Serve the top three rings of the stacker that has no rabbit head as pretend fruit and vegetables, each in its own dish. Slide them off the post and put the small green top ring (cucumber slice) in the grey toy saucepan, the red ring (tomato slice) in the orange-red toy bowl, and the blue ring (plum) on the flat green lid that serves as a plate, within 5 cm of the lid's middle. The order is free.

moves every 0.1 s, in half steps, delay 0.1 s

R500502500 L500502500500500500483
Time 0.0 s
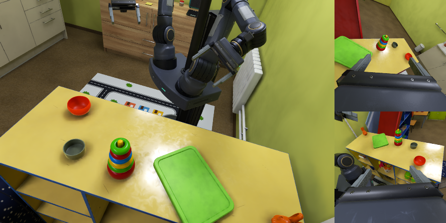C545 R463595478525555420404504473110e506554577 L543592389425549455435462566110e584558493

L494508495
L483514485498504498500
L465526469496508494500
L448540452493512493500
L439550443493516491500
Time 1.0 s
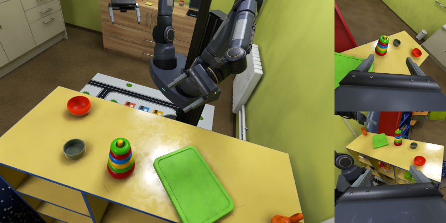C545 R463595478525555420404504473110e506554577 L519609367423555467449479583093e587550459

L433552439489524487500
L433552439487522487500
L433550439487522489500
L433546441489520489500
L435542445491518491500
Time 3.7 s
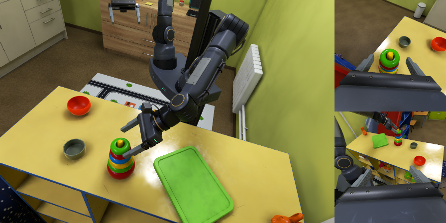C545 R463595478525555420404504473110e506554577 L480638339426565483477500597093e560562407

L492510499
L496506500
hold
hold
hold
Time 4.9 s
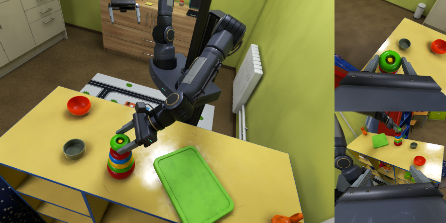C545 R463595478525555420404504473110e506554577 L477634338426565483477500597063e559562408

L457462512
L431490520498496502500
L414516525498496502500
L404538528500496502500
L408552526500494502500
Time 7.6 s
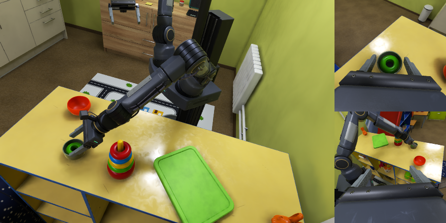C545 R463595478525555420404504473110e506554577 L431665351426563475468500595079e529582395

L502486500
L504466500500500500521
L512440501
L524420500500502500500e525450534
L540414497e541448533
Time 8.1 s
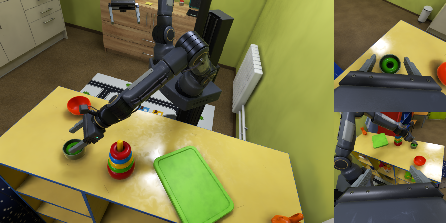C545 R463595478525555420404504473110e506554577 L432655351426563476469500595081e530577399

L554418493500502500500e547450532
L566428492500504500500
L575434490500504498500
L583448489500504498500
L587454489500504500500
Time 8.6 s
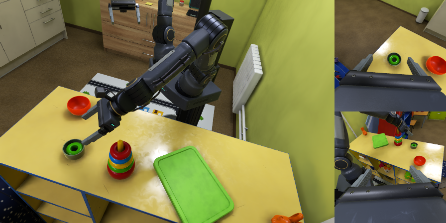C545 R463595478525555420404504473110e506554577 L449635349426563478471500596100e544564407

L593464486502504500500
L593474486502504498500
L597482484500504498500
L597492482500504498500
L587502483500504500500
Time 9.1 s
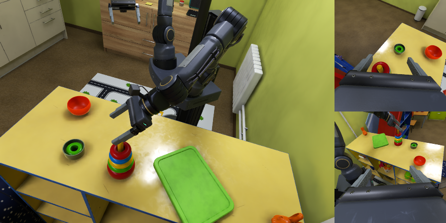C545 R463595478525555420404504473110e506554577 L474626345426564480475500597100e560558413

L573512484
L547518488
L525516492
L510512497
hold
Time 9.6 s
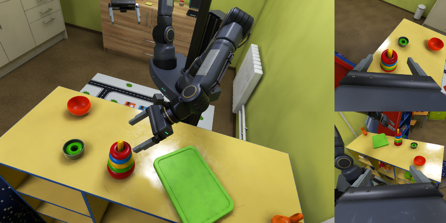C545 R463595478525555420404504473110e506554577 L488629341425564482476500597100e565558414

hold
hold
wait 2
L492512499
L484526495
L469544495
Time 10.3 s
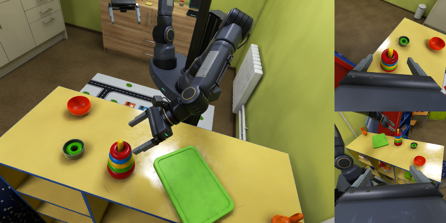C545 R463595478525555420404504473110e506554577 L487631341426564481476500597100e565558413

L461558491
L461558493
L471548492500500500488
L482532496
L490518499500500500465
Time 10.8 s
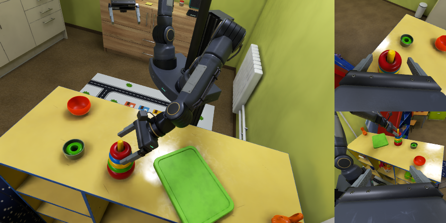C545 R463595478525555420404504473110e506554577 L478645338426564482476500597100e558564404

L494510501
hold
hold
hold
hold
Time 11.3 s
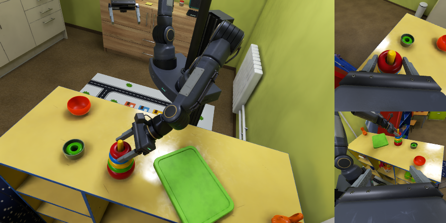C545 R463595478525555420404504473110e506554577 L477646338426564482476500597071e557566403

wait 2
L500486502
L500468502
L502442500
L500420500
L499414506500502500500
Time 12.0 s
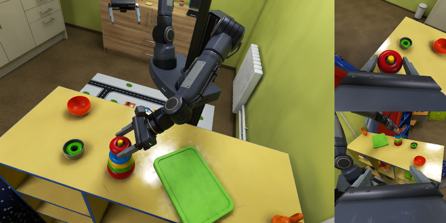C545 R463595478525555420404504473110e506554577 L477637338426564482476500597071e558563406

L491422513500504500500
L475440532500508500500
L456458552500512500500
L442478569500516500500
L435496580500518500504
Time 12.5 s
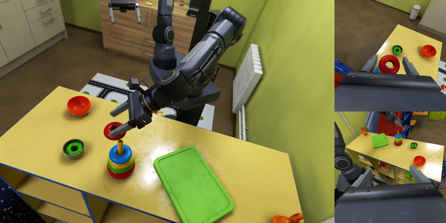C545 R463595478525555420404504473110e506554577 L470620347425564487483500599072e559558413

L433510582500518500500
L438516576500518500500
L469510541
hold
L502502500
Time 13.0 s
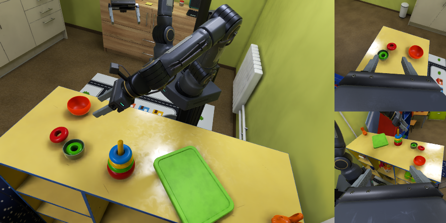C545 R463595478525555420404504473110e506554577 L456621363424565497496500600066e555558414

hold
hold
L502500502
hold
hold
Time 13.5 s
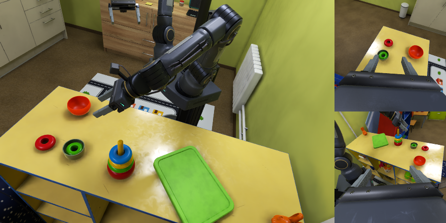C545 R463595478525555420404504473110e506554577 L456621363424565497496500600066e555558414

hold
L490512499500500500534
L474526498500500498500
L454548498500500496500
L439566495499498494500
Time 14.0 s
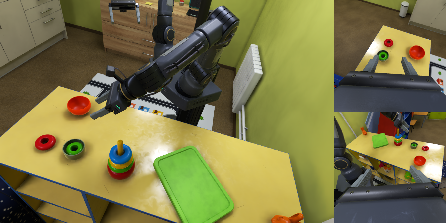C545 R463595478525555420404504473110e506554577 L452625362424565497496500600066e553559413

L431574494499498494500
L431576492499498494500
L429578494501498494500
L429576494501496492500
L427574494499498492500
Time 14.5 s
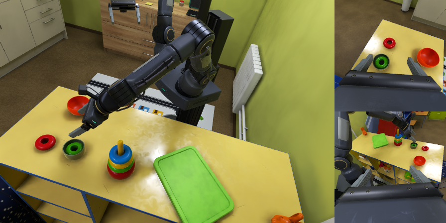C545 R463595478525555420404504473110e506554577 L433645360429570497495499600100e534569405

L425570494499498494500
L429560492500498496500
L437546493500498496500
L454530498
L472516498
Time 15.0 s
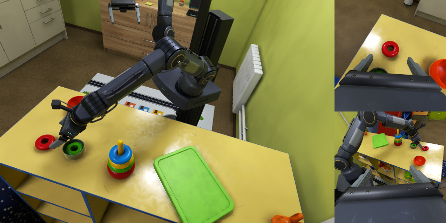C545 R463595478525555420404504473110e506554577 L414661359433574496493500600100e513586404

L488506499
hold
hold
L502500500
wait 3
L488514501
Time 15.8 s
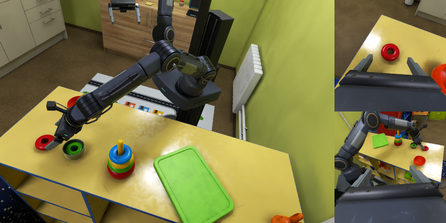C545 R463595478525555420404504473110e506554577 L411663358433574495493500600100e509590404

L474528500
L462542499500500498500
L456546498500500500488
L466538499
L482522498498500500466
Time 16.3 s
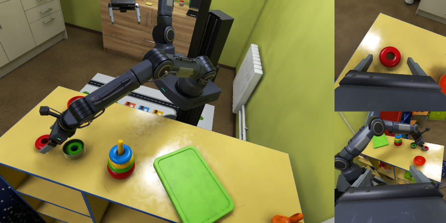C545 R463595478525555420404504473110e506554577 L404670358433574496493500600100e502601404

L492508499
L496506502
L500502500
hold
hold
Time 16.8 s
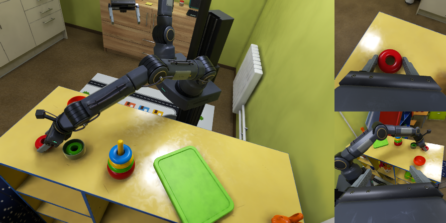C545 R463595478525555420404504473110e506554577 L401674358433574495493501600070e500606404

hold
L500502502500500500495
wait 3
L502488500
L502470502
L505442512500506502500
L510424525500514502500
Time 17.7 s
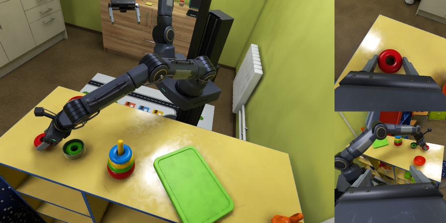C545 R463595478525555420404504473110e506554577 L401669358433574495494500600070e500605405

L518420547502518502500
L524434568502522502500
L529450584500524504500
L534464591500526504500
L537480599502526502500
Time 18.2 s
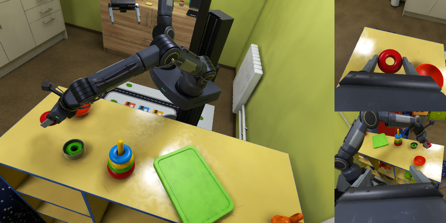C545 R463595478525555420404505473110e506554577 L406652374432572509513500599070e508587408

L535494599502526502500
L534510595500524502500
L534520589500520502500
L529528576502516502500
L523534562502512502500
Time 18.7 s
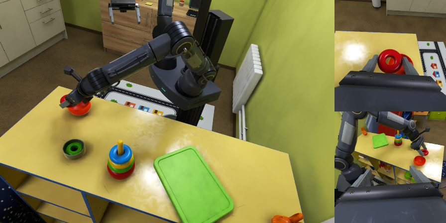C545 R463595478525555420404504473110e506554577 L415652400433571524533500594070e518575410

L516536543500508502500
L510532525
L507528511
L502518504
L502510502
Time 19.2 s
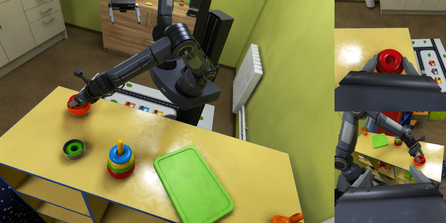C545 R463595478525555420404504473110e506554577 L418661408434570527538500592070e520576408

hold
hold
hold
L500500500500500500516
hold
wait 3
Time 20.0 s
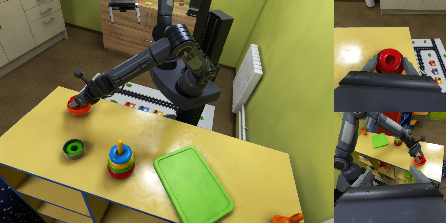C545 R463595478525555420404504473110e506554577 L418661408434570527538500593070e519576408

hold
hold
hold
L504484500
L508464495500498500521
L519438484500494500500
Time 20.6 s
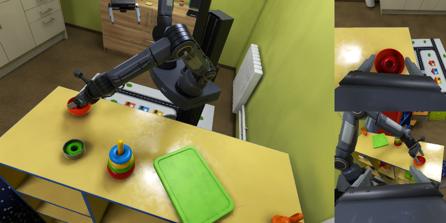C545 R463595478525555420404504473110e506554577 L418660408434570527538500593086e520575408

L534422473500492500500
L551422460500488502500
L562432449500484502500
L569442440500482502500
L573454438500482502500
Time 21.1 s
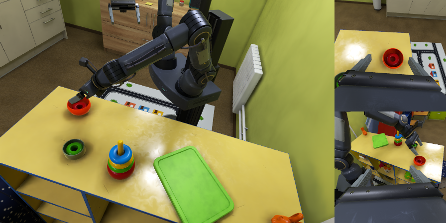C545 R463595478525555420404504473110e506554577 L429641399431569520529500596107e533564413

L575462433500480502500
L576468431500480502500
L578474431500480502500
L580478429500478502500
L578482427500478502500
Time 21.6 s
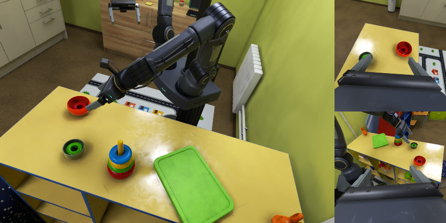C545 R463595478525555420404504473110e506554577 L449630381427568507510500599107e551557416

L582486425500478502500
L580492425500480502500
L578496427500480502500
L578500423500480502500
L578504423500482502500
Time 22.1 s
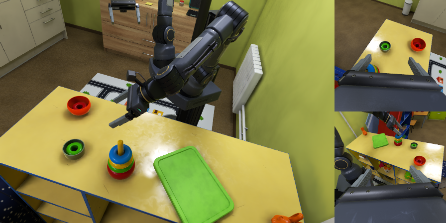C545 R463595478525555420404504473110e506554577 L471626360425566492490500599107e561555418

L568510426500486502500
L557516435500490502500
L536518455500492502500
L522516472
L507508487498498500500
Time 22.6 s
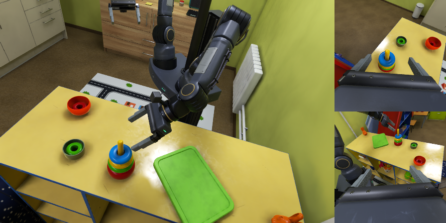C545 R463595478525555420404504473110e506554577 L488629342426565484478499597107e563557415

hold
hold
hold
hold
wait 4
L492516501
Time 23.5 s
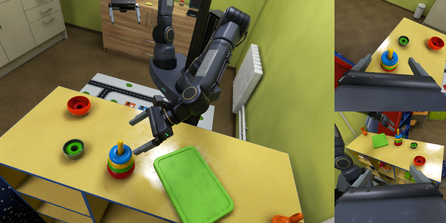C545 R463595478525555420404504473110e506554577 L488630341426565482477500597107e562558414

L482536500
L470560497e483522465
L463576493
L465578491
L469564495500500500488
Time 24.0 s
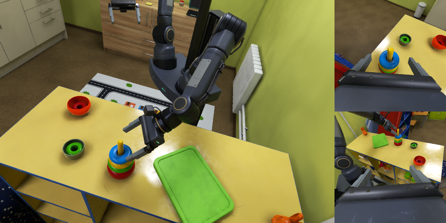C545 R463595478525555420404504473110e506554577 L483639340426565483477500597107e558562407

L482542496
L490526499500500500464
L496512500
L498506500
hold
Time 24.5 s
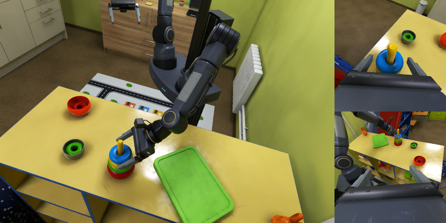C545 R463595478525555420404504473110e506554577 L477652338426565483477500597092e554567401

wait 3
L500502502500500500494
hold
hold
L502486502
L502466502
L500436500
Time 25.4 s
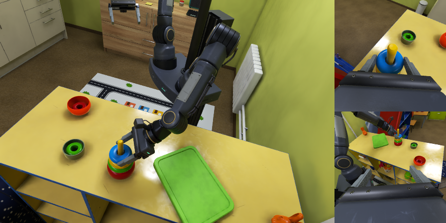C545 R463595478525555420404504473110e506554577 L477651338426565483477499597076e554567401

L500414500
L500408502
L504412500500498500500
L518430496500496500500
L536446495500494500500
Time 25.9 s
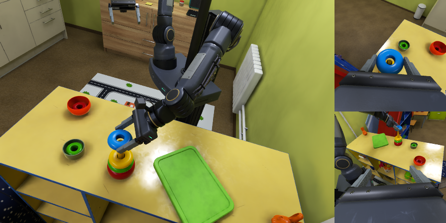C545 R463595478525555420404504473110e506554577 L477629338426565482476500597076e557560410

L563470491500490500500
L589492484500486500500
L603516481500484500500
L603530483500482498500
L601542483500480498500
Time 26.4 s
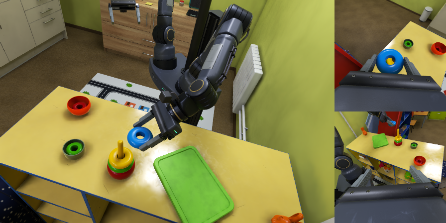C545 R463595478525555420404504473110e506554577 L496623335428565475466500594076e565556417

L597548484500480500500
L595556482500478500500
L591560484500478498500
L587568485500480498500
L585572485500480500500
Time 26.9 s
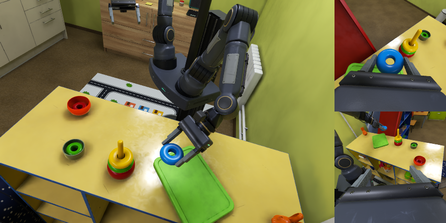C545 R463595478525555420404504473110e506554577 L522636330435565461448500586076e570556418

L575576488500482500500
L567580490500484498500
L553578491500486498500
L538572495500490500500
L524560496500494500500
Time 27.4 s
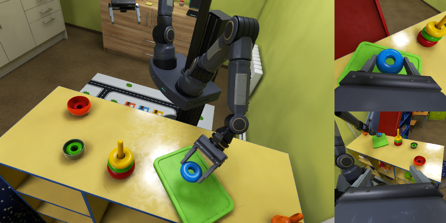C545 R463595478525555420404504473110e506554577 L542657327443566451435500576076e570561408

L516550499
L506534499
L502520500
L500510502
hold
